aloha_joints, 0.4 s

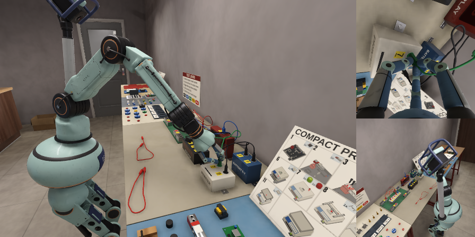R joints 38 40 91 70 24 -97, 571 -355 90, 60 -6 -79, 80 2 60, 9, tips 0 -14 147, 8 8 146, -10 7 146. Torso joints 287. Base. Camera 236 -956 499, 25 91 -33, 96 -27 -1
[0.659, 0.703, 1.595, 1.215, 0.413, -1.696, 0.06, 0.000, -0.014, 0.147, 0.008, 0.008, 0.146, -0.010, 0.007, 0.146, 0.287, 0.000, 0.000, 0.000]

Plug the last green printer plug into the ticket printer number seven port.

[0.655, 0.715, 1.585, 1.193, 0.413, -1.672, 0.00, 0.000, -0.014, 0.147, 0.001, 0.002, 0.142, -0.001, 0.001, 0.142, 0.287, 0.000, 0.000, 0.000]
